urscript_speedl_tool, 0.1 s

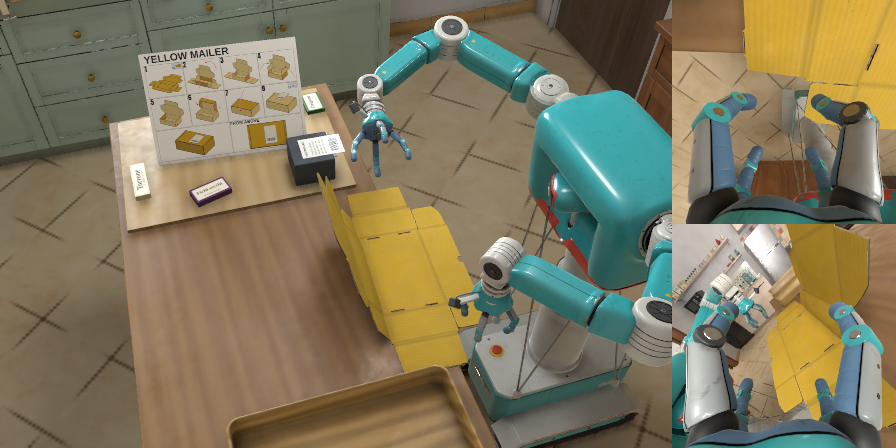R 89 1159 1294, 10 19 -98, -10 98 18, 120, tips 0 -67 123, 67 0 123, 0 67 124, -66 0 124. L 299 1259 874, -1 100 4, -89 -3 46, 79, tips 0 46 123, 46 0 123, 0 -46 124, -47 0 123. Base. Camera 1329, -1 73 68, 100 2 0

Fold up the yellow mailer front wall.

speedl(in_tool([-0.018, 0.032, 0.073, -1.00, 0.02, -0.06]), a=5) # right
rq_move(18) # right
set_thumb([0.000, 0.024, 0.001]) # right
set_index([-0.029, 0.000, -0.001]) # right
set_middle([0.000, -0.019, -0.001]) # right
set_ring([0.016, 0.000, 0.002]) # right
speedl(in_tool([-0.038, 0.079, -0.032, -0.43, 0.35, 1.51]), a=5) # left
rq_move(103) # left
set_thumb([0.000, -0.031, 0.000]) # left
set_index([-0.025, 0.000, 0.002]) # left
set_middle([0.000, 0.034, 0.000]) # left
set_ring([0.049, 0.000, -0.006]) # left
set_base([0.000, 0.000, 0.00])
